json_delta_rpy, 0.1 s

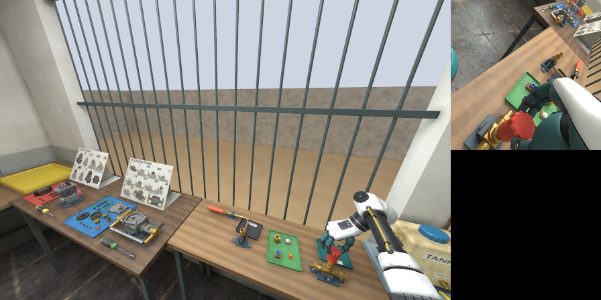R 478 -475 152, 0 -1 -100, 23 97 -1, 34, tips 14 22 125, 24 71 126, 6 71 125, -10 42 56, -22 42 51. Base. Camera 90 -12 735, 93 -7 -35, -7 -100 0

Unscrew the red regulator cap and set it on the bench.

{"arm": {"position": {"x": 6.9, "y": 1.5, "z": 6.3}, "rotation": {"roll": -0.1, "pitch": -0.2, "yaw": -7.4}, "grip": 0.20}}
